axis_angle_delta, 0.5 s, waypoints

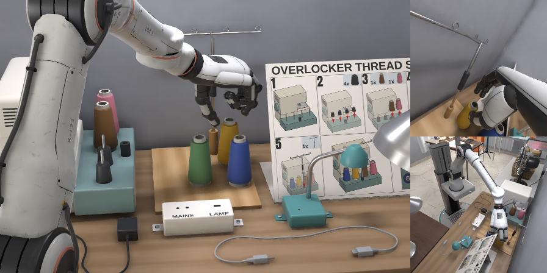R 825 -114 133, 30 -8 -95, 64 -73 26, 51, tips 21 30 177, 34 102 178, 8 102 178, -14 57 94, -30 55 84. Base. Camera -580 -394 746, 88 21 -43, 23 -97 -1

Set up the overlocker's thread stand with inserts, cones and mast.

position: 0.0 0.1 -4.2; thumb: 0.0 0.0 0.0; little: 0.0 -0.1 -0.1
base: 0.0 0.0 0.0
